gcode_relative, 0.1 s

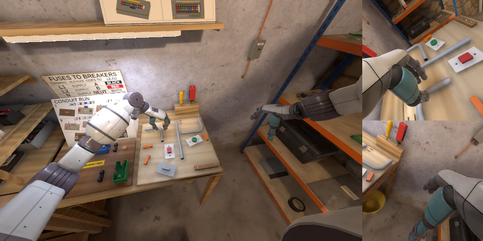R 500 -481 1064, 0 0 -100, 100 0 0, 119, tips 21 -14 152, 30 130 154, 6 130 155. L 685 52 932, 0 0 -100, -6 100 0, 31, tips 22 -32 153, 34 -84 155, 9 -84 155. Base. Head -8 45. Camera 141 -11 1526, 70 -10 -71, -14 -99 0

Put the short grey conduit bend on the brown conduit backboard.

T2 G91 G1 X0.2 Y0.0 Z-8.2 A0.0 B0.0 C0.0 S30.8
